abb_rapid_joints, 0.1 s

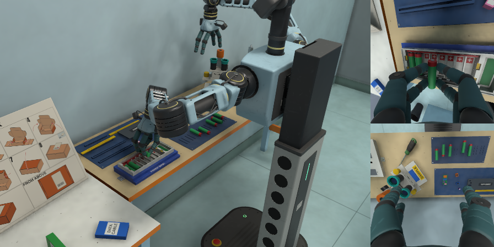R joints 125 35 -103 94 -61 96 147, 456 -130 317, 0 0 -100, 0 100 0, 112, tips 19 -66 131, 19 66 131, -19 66 131, -19 -66 131. L joints 103 92 -120 133 -115 90 -46, 328 402 68, 0 31 -95, 1 -95 -31, 12, tips 19 14 130, 19 -14 130, -19 -14 131, -19 14 131. Torso joints 634. Base. Camera -564 1216 901, 56 -66 -51, -75 -66 3
T_ROB_R: MoveAbsJ [125.0,35.1,-102.7,94.0,-61.2,96.2,147.3], vmax, fine, tool0;
T_ROB_R: g_MoveTo 111.7;
T_ROB_R: Set_thumb [18.6,-65.8,131.2];
T_ROB_R: Set_index [18.6,65.7,131.2];
T_ROB_R: Set_middle [-18.6,65.7,131.2];
T_ROB_R: Set_ring [-18.6,-65.7,131.2];
T_ROB_L: MoveAbsJ [103.5,92.3,-120.4,132.9,-115.5,90.1,-46.2], vmax, fine, tool0;
T_ROB_L: g_MoveTo 11.8;
T_ROB_L: Set_thumb [18.6,13.9,130.0];
T_ROB_L: Set_index [18.6,-14.1,130.3];
T_ROB_L: Set_middle [-18.6,-14.4,130.6];
T_ROB_L: Set_ring [-18.6,13.6,130.8];
Set_torso [633.7];
Set_base [0.0,0.0,0.0];

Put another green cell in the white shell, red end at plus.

T_ROB_R: MoveAbsJ [125.0,35.1,-102.8,94.0,-61.3,96.2,147.2], vmax, fine, tool0;
T_ROB_L: MoveAbsJ [102.1,94.7,-120.2,130.0,-118.3,89.1,-50.8], vmax, fine, tool0;
T_ROB_L: g_MoveTo 0.0;
T_ROB_L: Set_thumb [18.4,7.1,127.9];
T_ROB_L: Set_index [18.6,-3.3,126.0];
T_ROB_L: Set_middle [-18.6,-2.3,126.0];
T_ROB_L: Set_ring [-18.6,1.5,126.1];
Set_base [0.1,0.1,0.0];
